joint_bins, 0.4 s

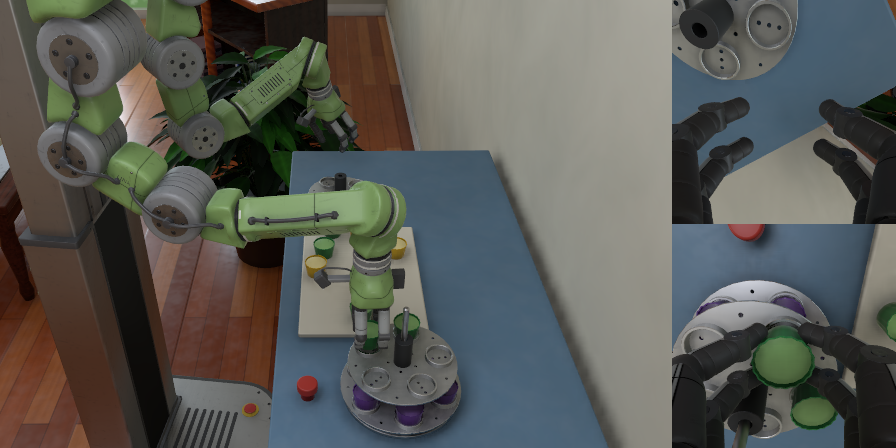R joints 5 -18 64 57 134 128 30, 479 -231 110, 0 0 -100, -17 99 0, 22, tips 19 -20 145, 18 19 146, -18 18 146, -18 -19 145. L joints 42 -15 13 117 137 117 61, 344 452 111, 21 27 -94, -79 61 0, 54, tips 19 35 147, 18 -35 147, -18 -34 147, -18 34 147. Torso joints 817. Base. Camera 518 -1054 919, -9 81 -58, 99 12 0

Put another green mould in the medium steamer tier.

128 129 123 129 132 122 132 16 128 128 128 128 128 128 128 128 128 128 128 128 128 128 128 128 128 128 128 108 128 128 128 128 128 128 128 128 128 128 128 128 128 128 128 128
